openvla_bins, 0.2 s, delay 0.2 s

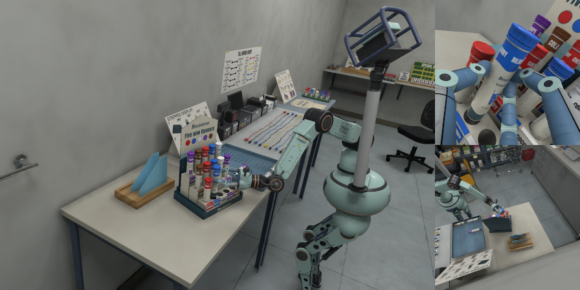R -2 140 1369, -99 -11 -1, 4 -41 91, 18, tips 0 -30 148, 8 7 147, -7 7 147. Base. Camera 853, 11 -90 -41

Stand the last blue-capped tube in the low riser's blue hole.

127 131 130 127 128 128 6 128 128 128 128 128 128 128 128 128 128 128 128
